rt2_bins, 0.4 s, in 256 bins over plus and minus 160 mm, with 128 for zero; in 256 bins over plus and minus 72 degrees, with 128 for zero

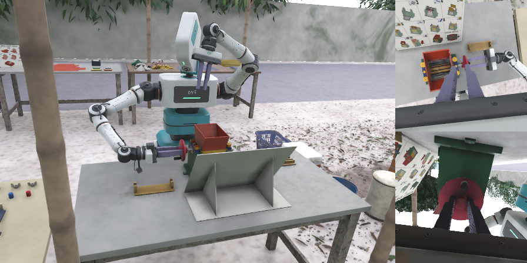R 435 -126 135, -4 100 -1, -100 -4 0, 29. L 430 -30 448, 28 -20 -94, 0 -98 21, 20. Base. Camera 1664 -391 748, -89 26 -37, 26 97 5

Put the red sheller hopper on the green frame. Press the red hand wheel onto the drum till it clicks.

0 127 135 128 128 128 128 255 128 128 128 128 128 128 215 128 128 128
